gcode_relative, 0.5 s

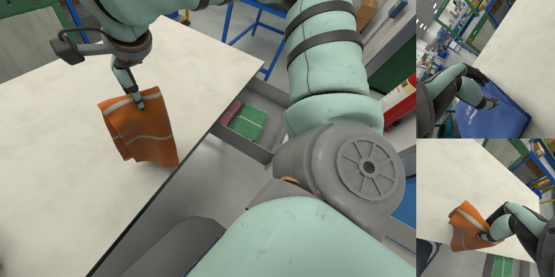R 407 -142 1038, -34 4 -94, 93 -11 -34, 4, tips 9 25 106, 14 42 105, 3 43 106. L 430 240 1002, 0 0 -100, -100 0 0, 40, tips 13 -13 104, 18 -65 105, 3 -66 105. Base. Head -43 49. Camera 141 -53 1307, 34 -45 -83, -67 -73 12

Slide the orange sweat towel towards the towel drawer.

T1 G91 G1 X1.0 Y-52.5 Z-0.5 A0.6 B0.0 C-6.8 S0.0
T2 G91 G1 X0.0 Y0.0 Z0.0 A0.0 B0.0 C0.0 S40.0
